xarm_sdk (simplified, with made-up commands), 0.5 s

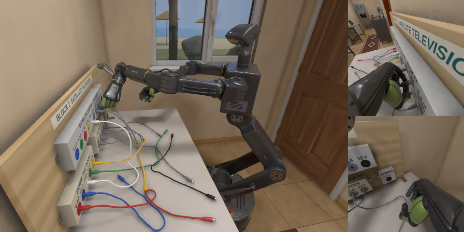R 556 185 158, 20 60 -77, 95 -32 0, 10, tips 17 29 106, 17 64 108, 6 43 74, -10 40 66, -22 39 60. L 646 439 204, 42 24 -87, 50 -87 0, 0, tips 17 -38 106, 18 -59 109, 7 -45 63, -11 -43 56, -22 -42 51. Base. Camera 56 1074 574, 28 -85 -45, -94 -33 3
right.set_servo_cartesian([556.3, 184.5, 158.1, 179.9, -39.3, 71.3])
right.set_gripper_position(85)
right.move_thumb(17.3, 29.2, 106.2)
right.move_index(17.5, 64.4, 108.2)
right.move_middle(6.2, 43.2, 74.3)
right.move_ring(-9.6, 39.9, 66.0)
right.move_little(-21.7, 39.4, 59.6)
left.set_servo_cartesian([645.9, 438.9, 204.5, 179.8, -29.0, 29.9])
left.set_gripper_position(0)
left.move_thumb(16.6, -38.0, 106.1)
left.move_index(18.0, -59.2, 108.7)
left.move_middle(6.6, -45.4, 63.0)
left.move_ring(-10.6, -43.2, 55.7)
left.move_little(-22.3, -42.0, 51.0)
base.move(0.0, 0.0, 0.0)

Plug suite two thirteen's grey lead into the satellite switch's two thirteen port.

right.set_servo_cartesian([556.8, 184.6, 157.4, 180.0, -39.2, 71.2])
right.set_gripper_position(88)
right.move_thumb(17.3, 29.0, 106.3)
right.move_index(17.3, 64.2, 108.1)
right.move_middle(5.8, 43.5, 73.7)
right.move_ring(-9.6, 39.9, 65.9)
right.move_little(-21.5, 39.4, 59.7)
left.set_servo_cartesian([656.3, 443.6, 209.1, 179.7, -29.6, 29.9])
left.move_thumb(22.0, -66.1, 82.6)
left.move_index(25.7, -28.1, 81.1)
left.move_middle(6.6, -45.4, 63.1)
left.move_ring(-10.8, -43.2, 55.4)
left.move_little(-21.1, -41.1, 51.0)
base.move(-0.1, 0.0, 0.0)
